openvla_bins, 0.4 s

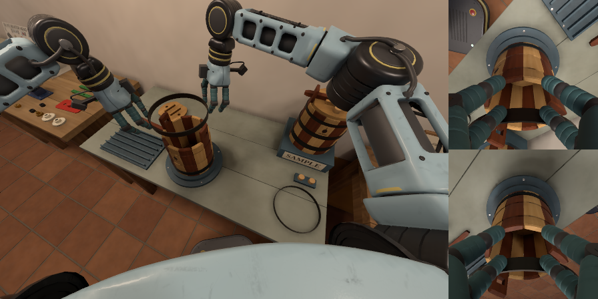R -38 -153 502, -18 62 76, 38 76 -53, 36, tips 18 -26 131, 19 26 131, -19 26 131, -19 -26 131. L -251 -83 451, 18 50 85, -38 -76 53, 36, tips 19 26 131, 19 -26 131, -19 -26 131, -19 26 131. Base. Head -9 55. Camera 632, 0 -57 -82

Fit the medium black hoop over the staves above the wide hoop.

129 143 152 128 128 128 84 128 128 128 128 128 128 128 128 128 128 128 128 130 143 152 128 128 128 81 128 128 128 128 128 128 128 128 128 128 128 128 128 128 128 128 128
